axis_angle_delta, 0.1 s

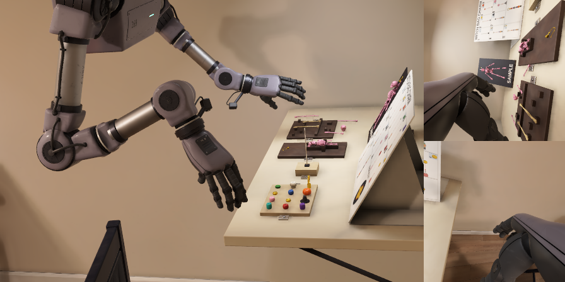R 326 -305 162, -8 23 -97, 84 -50 -19, 96, tips 15 -12 123, 26 105 124, 5 106 125, -16 106 122, -40 102 103. L 337 534 109, 53 55 -64, -84 44 -31, 96, tips 15 12 123, 26 -105 124, 5 -106 125, -16 -106 122, -40 -102 103. Base. Camera 714 -1602 724, -28 91 -32, 96 26 -11

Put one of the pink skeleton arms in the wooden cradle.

right position: 0.0 0.0 0.0; thumb: 0.0 0.0 0.0; index: 0.0 0.0 0.0; ring: 0.0 0.0 0.0
left position: 0.0 0.0 0.0; thumb: 0.0 0.0 0.0; index: 0.0 0.0 0.0; middle: 0.0 0.0 0.0
base: 3.0 -2.2 0.1
